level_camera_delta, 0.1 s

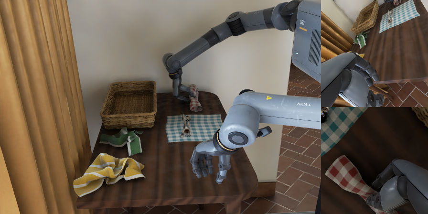R 130 619 1519, 81 58 9, -57 82 -7, 0, tips 17 35 124, 24 52 125, 6 50 126, -13 48 121. L 123 524 735, 0 100 0, 52 0 -85, 28, tips 17 -24 123, 25 -69 125, 6 -68 124, -15 -69 121. Base. Camera 648, -2 40 92, 100 4 0

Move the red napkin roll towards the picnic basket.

R498500499500500500500t501515495i499491497m500494497r500500500 L500500500500500500501t500500500i500500500m500500500r500500500 B500500500
